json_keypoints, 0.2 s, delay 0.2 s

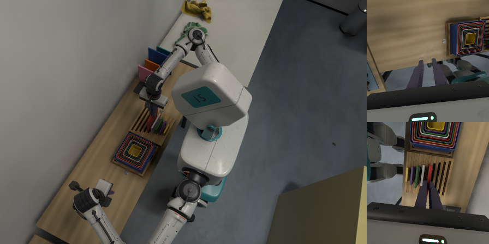R 369 -95 1023, 0 9 -100, 100 -2 0, 7. L 345 365 1088, 0 -21 -98, 0 -98 21, 24. Base. Camera 94 427 2172, 9 -43 -90, -91 -39 10
{"right": {"points": [368.8, -106.2, 1142.6, 355.5, -95.1, 1023.1, 382.4, -95.8, 1023.0]}, "left": {"points": [344.5, 390.4, 1205.3, 344.6, 343.6, 1092.6, 344.6, 387.0, 1083.3]}, "base": [0.0, 0.0, 0.000]}

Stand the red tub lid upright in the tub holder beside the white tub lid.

{"right": {"points": [368.8, -99.4, 1136.2, 359.0, -94.7, 1016.3, 379.0, -95.2, 1016.3]}, "left": {"points": [344.4, 390.6, 1205.4, 344.5, 343.7, 1092.7, 344.5, 387.2, 1083.4]}}
